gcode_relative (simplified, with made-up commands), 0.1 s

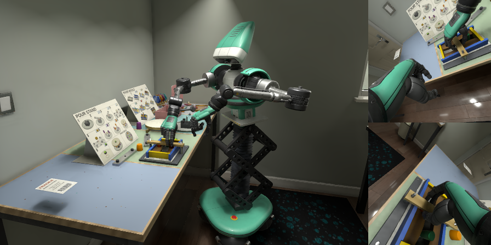R 530 221 70, 4 -1 -100, 52 85 1, 27, tips 15 25 124, 24 67 125, 6 67 126, -10 43 56, -22 42 51. L 446 415 174, 0 -2 -100, -94 34 0, 19, tips 15 -23 124, 15 -71 126, 6 -43 74, -10 -40 66, -21 -39 59. Base. Camera 824 1403 546, -28 -91 -29, -96 29 0

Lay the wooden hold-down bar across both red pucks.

T1 G91 G1 X0.8 Y-2.3 Z10.2 A0.0 B0.0 C0.0 S36.5
T1 M100 (ring) 0.0 0.0 1.0
T1 M100 (little) 1.0 -2.0 2.0
T2 G91 G1 X0.0 Y0.0 Z0.0 A0.0 B0.0 C0.0 S19.3
